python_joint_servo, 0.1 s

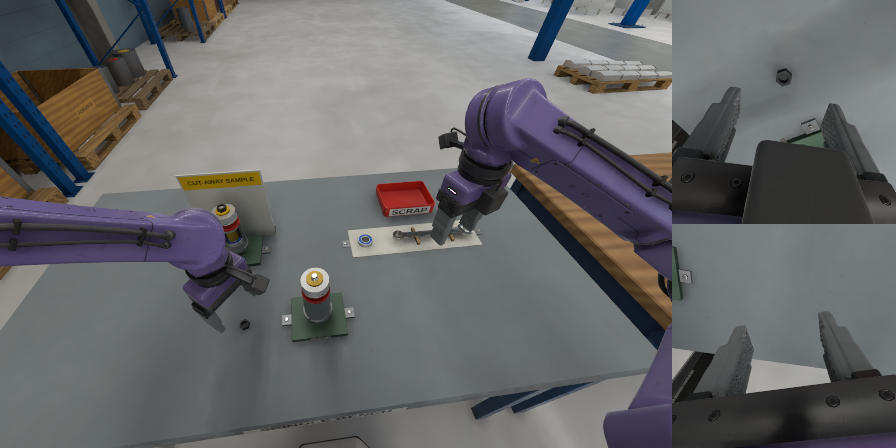R joints 94 63 111 112 -21 -145 -91, 439 -264 227, 0 0 -100, 36 -93 0, 62. L joints 150 25 28 124 -34 -56 120, 408 160 90, 1 0 -100, 79 -61 1, 78. Torso joints 731. Base. Head -7 46. Camera 130 -10 588, 69 -8 -72, -12 -99 0
right.servo_j([1.642, 1.092, 1.931, 1.962, -0.360, -2.536, -1.580])
right.gripper.move(0.062)
left.servo_j([2.615, 0.438, 0.497, 2.166, -0.591, -0.986, 2.097])
left.gripper.move(0.078)
torso.move(0.731)
base.move(0.000, 0.000, 0.000)
head.move(-0.120, 0.801)

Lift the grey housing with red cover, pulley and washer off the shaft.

right.servo_j([1.641, 1.093, 1.931, 1.962, -0.360, -2.536, -1.581])
left.servo_j([2.751, 0.485, 0.553, 2.125, -0.393, -1.210, 2.092])
